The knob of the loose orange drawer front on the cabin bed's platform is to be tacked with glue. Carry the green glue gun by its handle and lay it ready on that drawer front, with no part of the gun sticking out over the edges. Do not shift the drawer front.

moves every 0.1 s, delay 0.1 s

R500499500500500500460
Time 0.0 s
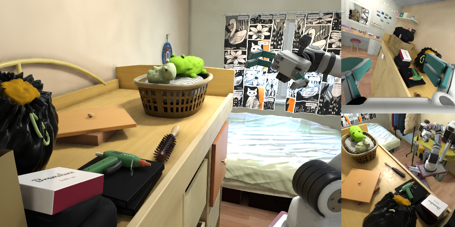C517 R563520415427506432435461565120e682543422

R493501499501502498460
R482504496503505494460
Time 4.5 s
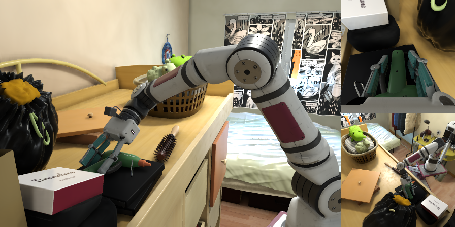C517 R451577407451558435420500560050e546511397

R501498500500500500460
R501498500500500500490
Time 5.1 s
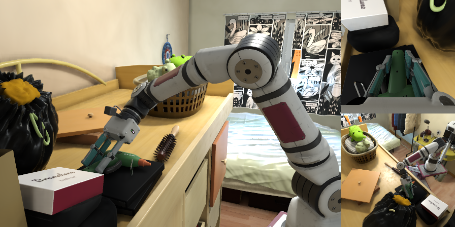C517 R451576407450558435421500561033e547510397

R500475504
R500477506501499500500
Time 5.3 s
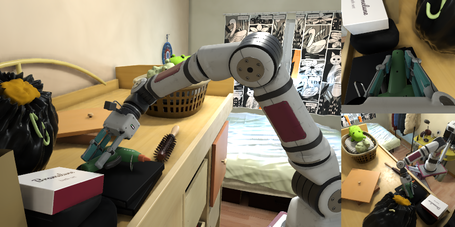C517 R451572407450557435421500561033e548510397

R499481505
R500488503500500500500
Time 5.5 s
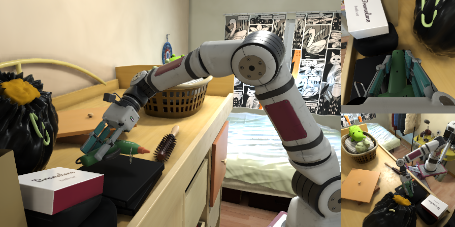C517 R451567409451558435420500560033e549509398

hold
hold
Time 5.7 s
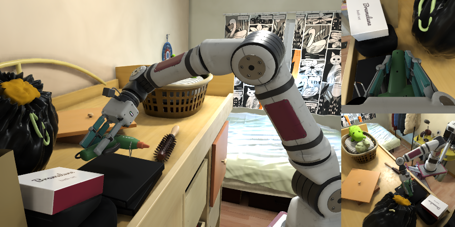C517 R451565409451558435420500560033e549509398

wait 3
R500499500
hold
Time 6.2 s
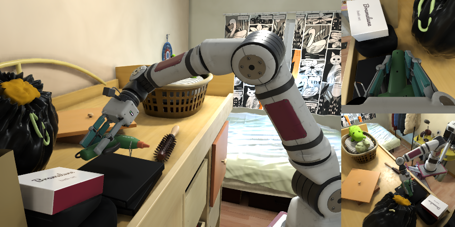C517 R451565409451558435420500560033e549509398

hold
hold
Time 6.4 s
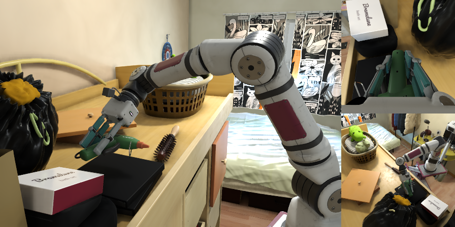C517 R450565409451558435420500560033e549509398

R498491512500504500500
R495485525500509500500
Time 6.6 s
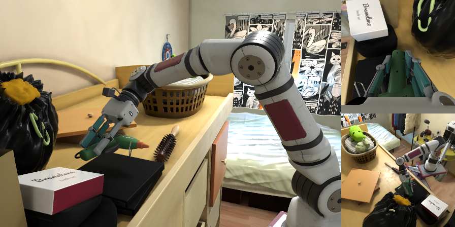C517 R450565410450558435421500561033e549509398

R492482537500513500500
R489483544500516500500
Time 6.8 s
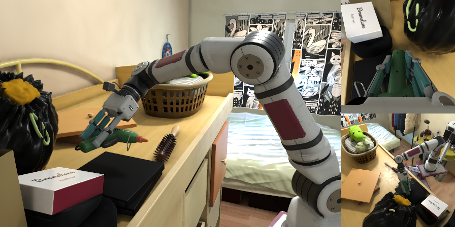C517 R449561417445558439426500567033e549509399

R488485550500517500500
R488488552500517500500
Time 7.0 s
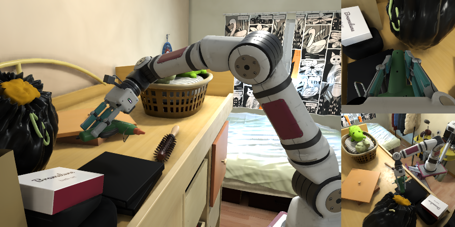C517 R446558427438558447435501576033e549509401

R488492552500517500500e488508509
R488495553501518500500
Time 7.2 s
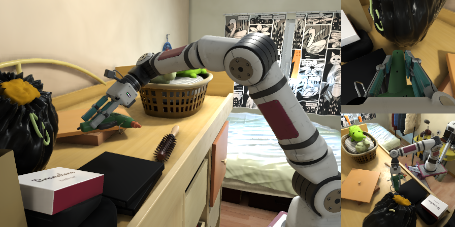C517 R443556439432558455445501584033e547510404

R488497552501517501500
R489498553500517501500
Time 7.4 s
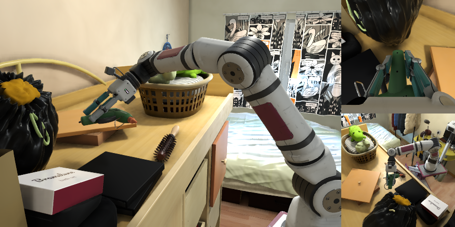C517 R440555450427558464456500590033e544512406

R488500553500518500500
R488500554500518500500
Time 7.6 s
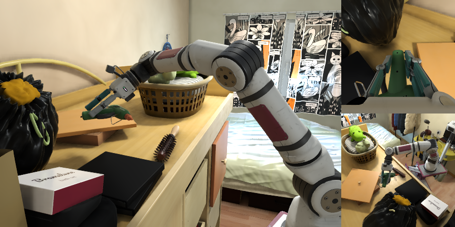C517 R437555462423558474468501595033e541515409

R489499553500517501500
R489499553501517501500e483518515
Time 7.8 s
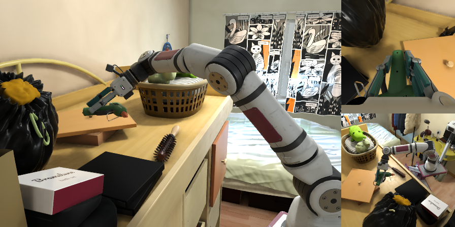C517 R434555474420558484481501598033e537518413

R488500554501518500500e481521516
R488501552500518500500e484521519
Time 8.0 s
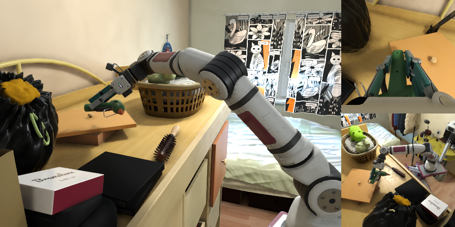C517 R432556486419558494494501600033e534522417

R490502553500518501500e485522522
R490504553500518501500e485526523
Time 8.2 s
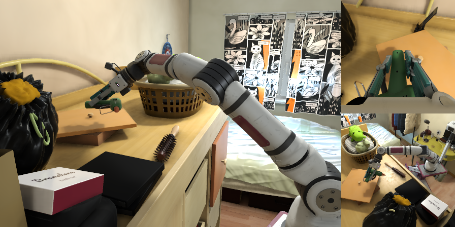C517 R429556497419558505507501600033e530527421

R490505552501517500500
R490507552501517500500
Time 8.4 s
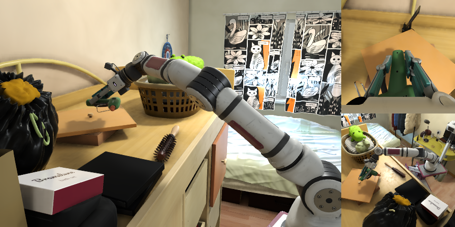C517 R426558509420558516520501598033e527532427

R490509549500517501500
R492510543500515501500
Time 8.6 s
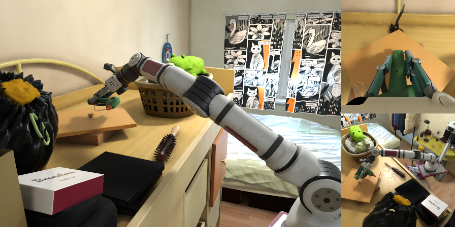C517 R424560520423558526532501595033e524540434

R494509532501511501500
R496507522501508501500
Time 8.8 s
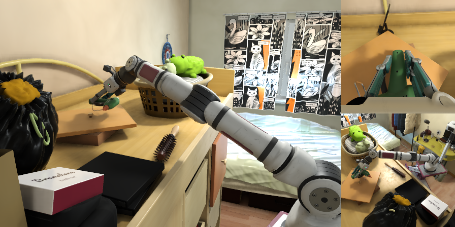C517 R422563529426558534542501591033e523547442

R499502510
hold
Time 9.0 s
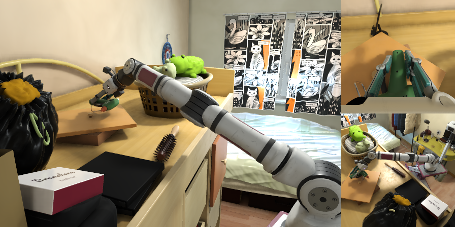C517 R421564533427557538546501589033e523552447

hold
hold
R501499499
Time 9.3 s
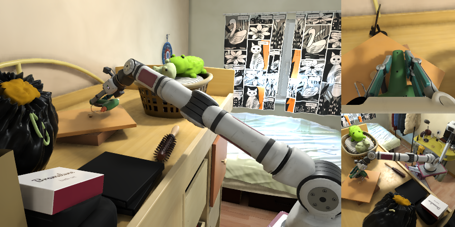C517 R421564533427557538546501589033e523553448

hold
R502501499
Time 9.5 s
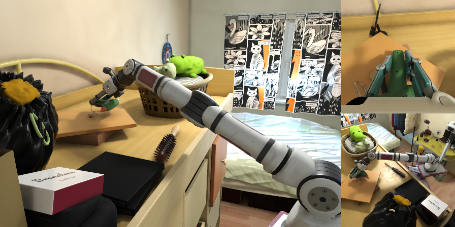C517 R421565533427557538546500589033e523553448

R502505499
R501509499499500500500
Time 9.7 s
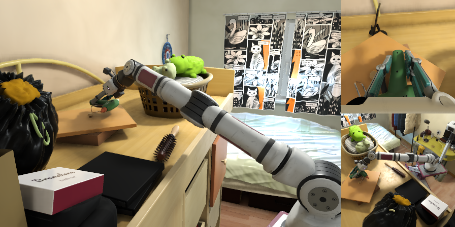C517 R421566533427557538546501589033e523553448

R501511499
R502510499
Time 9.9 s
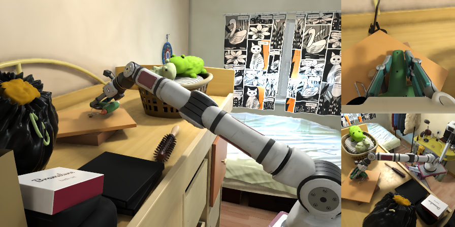C517 R421568533427557537546501589032e522553446

R502508499
R502506499
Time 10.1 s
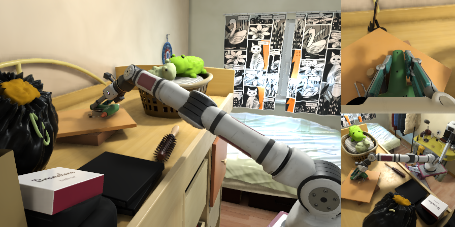C517 R421571533427557537546501589032e521552445

R501504499
R501501499
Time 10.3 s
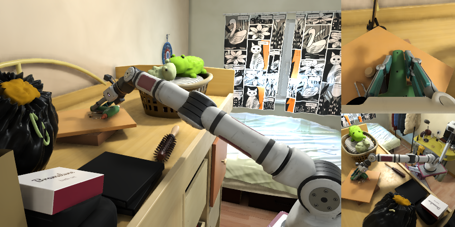C517 R421572533427557537546501589033e521552444

hold
hold
R501498499
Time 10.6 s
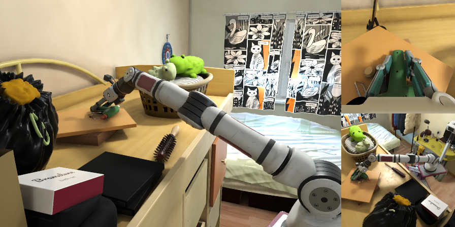C517 R421572533427557538546501589032e521552444

hold
R501498499500500500500
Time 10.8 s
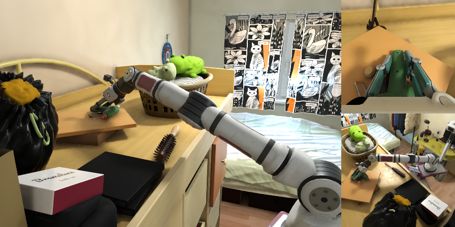C517 R421572533427557537546501589032e521553444

hold
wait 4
R501498499500500500518
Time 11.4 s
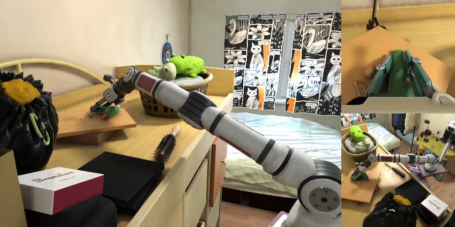C517 R421572533427557538546501589032e521553444

hold
hold
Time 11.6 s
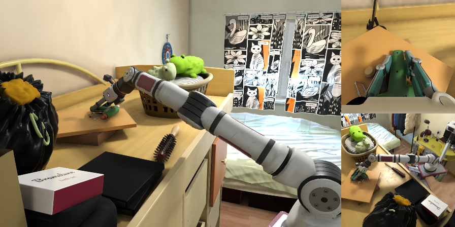C517 R421572533427557538546501589038e521553444

hold
R502496499
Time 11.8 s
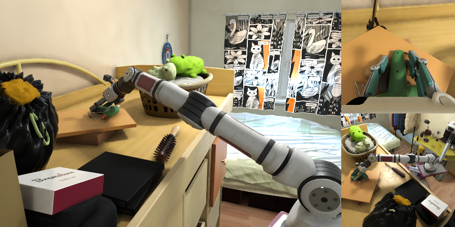C517 R421572533427557538546501589051e521553444

R505489498
R509480496
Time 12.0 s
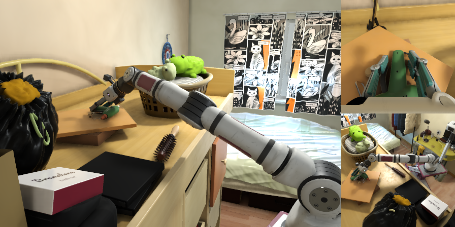C517 R421572533427557538546501589051e521552444

R515470493499500499500
R520462490499500498500
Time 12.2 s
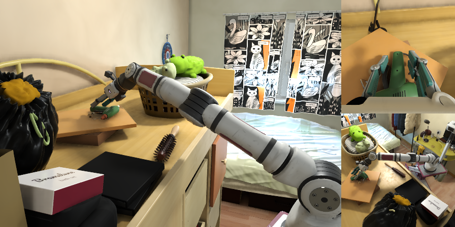C517 R423567532427558537546501589051e522550443

R525460487
R527462485500499498500
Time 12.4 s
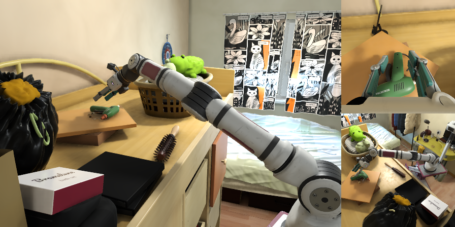C517 R428558530428559537546501589051e524545441

R526468486
R520476491
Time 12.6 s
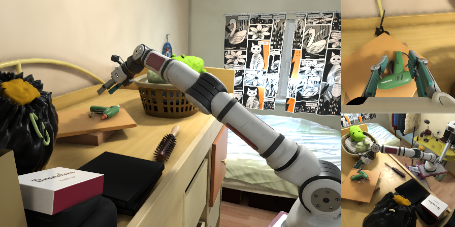C517 R434550527428559537546500589051e526538436

R510487494
R504495498
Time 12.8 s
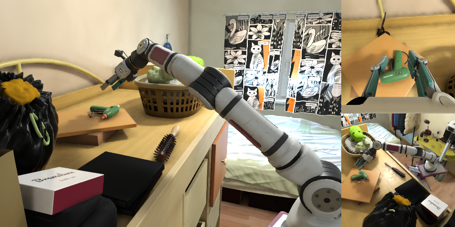C517 R437546525429560537546500589051e528533433

hold
hold
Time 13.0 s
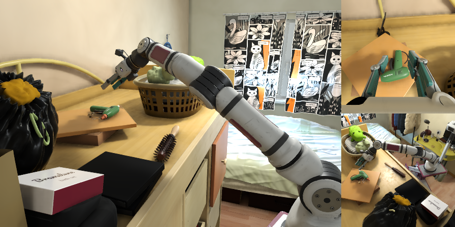C517 R437546525429560537546500589051e529532432

hold
hold
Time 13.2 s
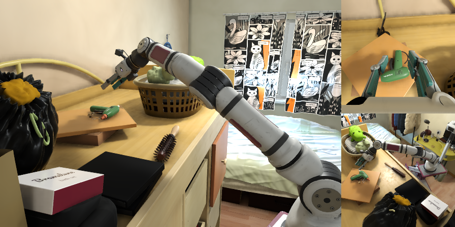C517 R437546525429560537546500589051e529532432

hold
hold
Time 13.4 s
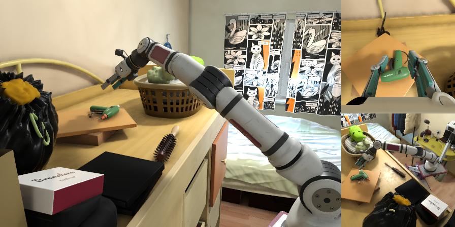C517 R437546525429560537546500589051e529532432

hold
hold
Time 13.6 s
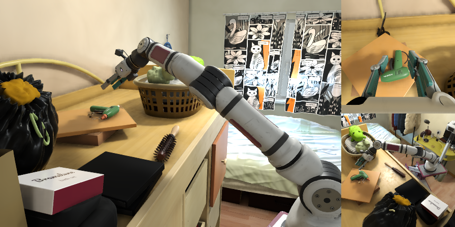C517 R437546525429560537546500589051e529532432

done
